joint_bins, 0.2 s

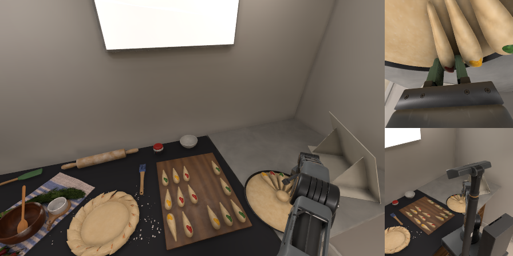R joints 40 69 48 -9 50 -147, 556 -441 28, 10 -23 -97, 92 38 0, 27. Torso joints 590. Base. Camera 29 158 739, 84 -8 -54, -9 -100 0

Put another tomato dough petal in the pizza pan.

128 128 128 128 128 128 115 128 128 128 128
